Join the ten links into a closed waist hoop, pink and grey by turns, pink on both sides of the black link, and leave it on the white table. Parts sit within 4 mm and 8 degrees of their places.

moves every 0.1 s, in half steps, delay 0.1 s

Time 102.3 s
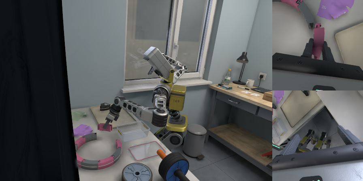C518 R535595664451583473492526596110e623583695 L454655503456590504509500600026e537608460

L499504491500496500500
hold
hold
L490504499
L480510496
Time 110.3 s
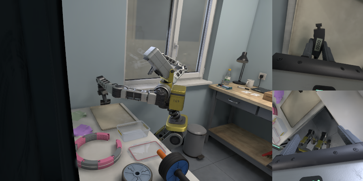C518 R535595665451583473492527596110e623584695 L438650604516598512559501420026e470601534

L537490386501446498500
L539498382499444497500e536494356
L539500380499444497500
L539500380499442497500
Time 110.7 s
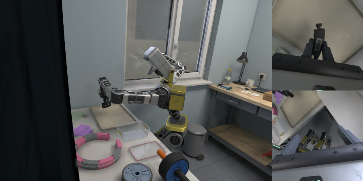C518 R535595664451583473492527596110e623584695 L446648580510598518586501449026e477601504

L538498378501442498500
L538500378500444500500
L538502378498444499500
L537502380499442497500
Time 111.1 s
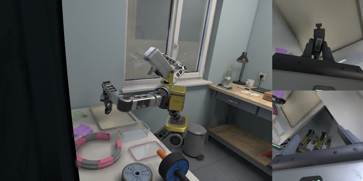C518 R535595664451583473492527596110e623584695 L455648554502598521599501488026e495603479

L536502377501442498500
L536502377500442500500
L538504378498442499500
L538504378498440499500
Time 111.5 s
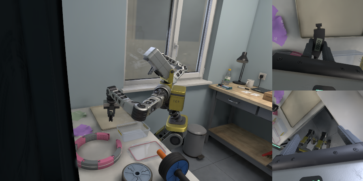C518 R535595664451583473492526596110e623584695 L463648528493598520595500531026e519607464

L538504378498438499500
L537514386501444498500
L534528397501454498500e599516492
L524532420498468499500e572516498
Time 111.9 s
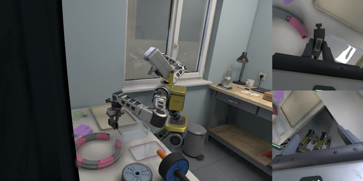C518 R535595664451583473492527596110e623584695 L471651503486598516573499568026e543610460

L515530446498482499500e546506500
L509522471e523502501
hold
hold
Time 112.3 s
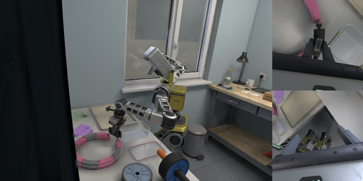C518 R535595664451583473492526596110e623584695 L474656492485598514565500576026e550611460

hold
L485504506499498502500
L475510511
L480512508
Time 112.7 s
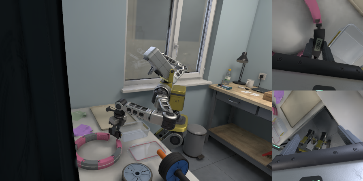C518 R535595664451583473492526596110e623583695 L472657493484598513564500577026e547611460

L492512504
L500514500
L502518501
L502526501
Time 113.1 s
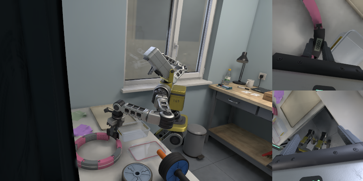C518 R535595664451583473492526596110e623584695 L470660494484598513564500577026e546610460

L500532500
L501534498
L501534498
L501528498
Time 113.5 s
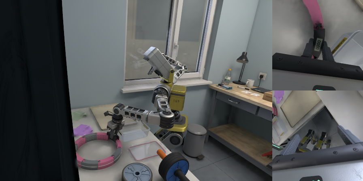C518 R535595664451583473492526596110e623584695 L471667494484598513564500577026e546610460

L500518500
L500508500
hold
hold
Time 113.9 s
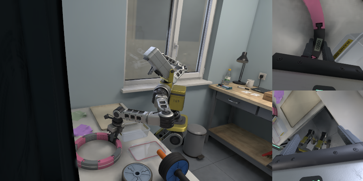C518 R535595664451583473492526596110e623583695 L471670494484598513564500577026e546609460

hold
L500500500500500500516
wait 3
L500498500
L500484500
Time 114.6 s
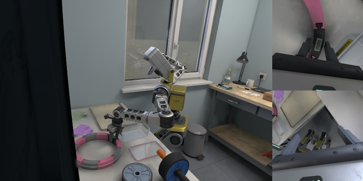C518 R535595664451583473492526596110e623584695 L471670494484598513564500577042e546609460

L500464500e502506501
L500436500e504510499
L500412500e498506499
L500396500e485502499
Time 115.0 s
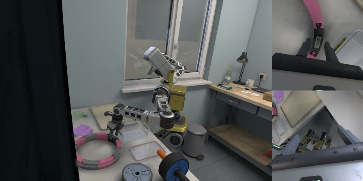C518 R535595664451583473492526596110e623583695 L471660494483598513564500577042e546611460

L500394500500500500524e475500500
L511406493
L520424485
L526458479
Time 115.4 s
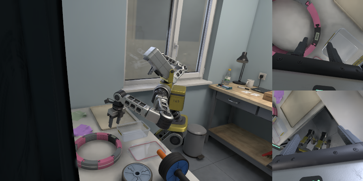C518 R535595664451583473492526596110e623584695 L472639493483598513564501577066e544611460

L526486479
L515500486
hold
L500502500
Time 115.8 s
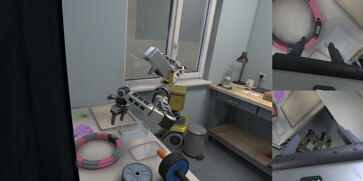C518 R535595664451583473492526596110e623584695 L476635489483598513564501577066e547611460

hold
hold
hold
hold
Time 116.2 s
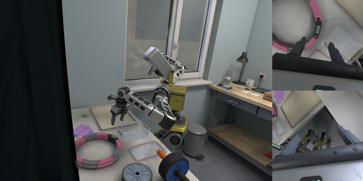C518 R535595664451583473492526596110e623584695 L476635489483598513564501577066e547611460

hold
hold
hold
hold
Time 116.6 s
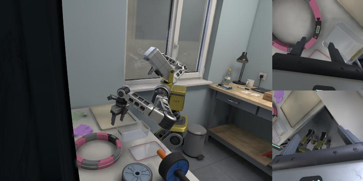C518 R535595664451583473492526596110e623584695 L476635489483598513564501577066e547611460

done
